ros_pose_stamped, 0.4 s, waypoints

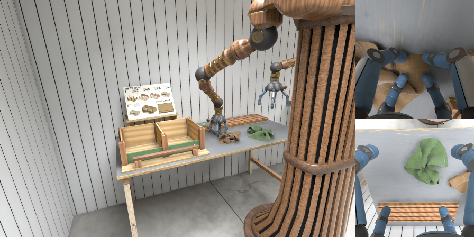R 481 -222 279, 0 0 -100, 72 69 0, 180, tips 0 -99 179, 100 0 179, 0 100 179, -100 0 179. L 687 155 19, -1 0 -100, 59 80 0, 50, tips 0 34 179, 35 0 179, 0 -35 179, -34 0 178. Base. Camera -762 952 683, 92 -27 -30, -30 -95 -7
right_pose: {position: {x: 0.4808, y: -0.2218, z: 0.2785}, orientation: {x: -0.391, y: -0.921, z: 0.000, w: 0.000}}
right_gripper: {position: 0.1799}
right_thumb: {thumb_x: 0.0000, thumb_y: -0.0994, thumb_z: 0.1790}
right_index: {index_x: 0.0995, index_y: -0.0003, index_z: 0.1791}
right_middle: {middle_x: -0.0003, middle_y: 0.1001, middle_z: 0.1791}
right_ring: {ring_x: -0.0995, ring_y: 0.0000, ring_z: 0.1787}
left_pose: {position: {x: 0.6871, y: 0.1553, z: 0.0189}, orientation: {x: -0.313, y: -0.950, z: 0.001, w: 0.003}}
left_gripper: {position: 0.0499}
left_thumb: {thumb_x: 0.0000, thumb_y: 0.0345, thumb_z: 0.1786}
left_index: {index_x: 0.0349, index_y: 0.0000, index_z: 0.1789}
left_middle: {middle_x: -0.0001, middle_y: -0.0350, middle_z: 0.1790}
left_ring: {ring_x: -0.0344, ring_y: -0.0001, ring_z: 0.1784}
base: {forward: 0.0000, left: 0.0000, turn_left: 0.000}

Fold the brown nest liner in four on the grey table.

right_pose: {position: {x: 0.4812, y: -0.2215, z: 0.2784}, orientation: {x: -0.391, y: -0.921, z: 0.001, w: 0.000}}
right_gripper: {position: 0.1805}
right_thumb: {thumb_x: 0.0000, thumb_y: -0.0996, thumb_z: 0.1789}
right_index: {index_x: 0.0995, index_y: -0.0003, index_z: 0.1792}
right_middle: {middle_x: -0.0003, middle_y: 0.0993, middle_z: 0.1785}
right_ring: {ring_x: -0.0999, ring_y: 0.0000, ring_z: 0.1786}
left_pose: {position: {x: 0.6868, y: 0.1546, z: 0.0159}, orientation: {x: -0.313, y: -0.950, z: 0.001, w: 0.002}}
left_gripper: {position: 0.0055}
left_thumb: {thumb_x: 0.0000, thumb_y: 0.0157, thumb_z: 0.1697}
left_index: {index_x: 0.0071, index_y: 0.0000, index_z: 0.1655}
left_middle: {middle_x: -0.0001, middle_y: -0.0067, middle_z: 0.1657}
left_ring: {ring_x: -0.0077, ring_y: -0.0001, ring_z: 0.1656}
base: {forward: 0.0000, left: -0.0001, turn_left: 0.000}
